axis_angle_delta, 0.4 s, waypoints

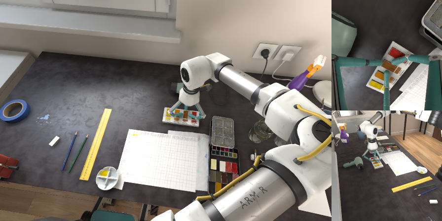R 571 -298 -8, 2 1 -100, -100 -1 -2, 27, tips 0 -19 166, 18 10 167, -17 10 167. Base. Camera 172 -259 675, 52 7 -85, 13 -99 1

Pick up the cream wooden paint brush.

position: -0.5 -0.5 2.8; gripper: 3.7; thumb: 0.0 -0.6 0.0; index: 0.5 0.3 0.0; middle: -0.6 0.4 0.0
base: 0.0 0.0 0.0
